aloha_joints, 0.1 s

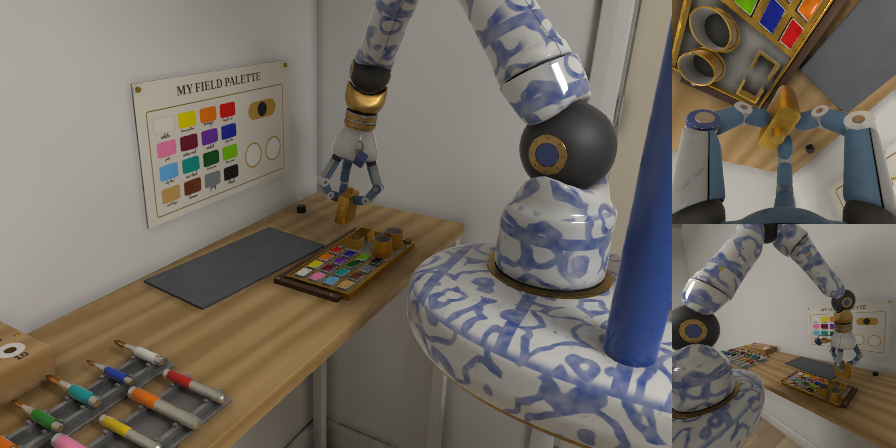R joints 13 32 -17 110 29 36 -57, 489 -184 84, 16 6 -98, 98 10 17, 27, tips 0 -25 132, 17 11 131, -17 11 131. Torso joints 532. Base. Camera -77 761 474, 49 -79 -37, -85 -53 1
[0.228, 0.566, -0.304, 1.920, 0.513, 0.620, -0.997, 0.19, 0.000, -0.025, 0.132, 0.017, 0.011, 0.131, -0.017, 0.011, 0.131, 0.532, 0.000, 0.000, 0.000]

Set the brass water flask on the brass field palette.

[0.310, 0.484, -0.249, 2.087, 0.618, 0.514, -1.070, 0.09, 0.000, -0.018, 0.129, 0.015, 0.005, 0.129, -0.015, 0.005, 0.129, 0.532, 0.000, 0.000, 0.000]
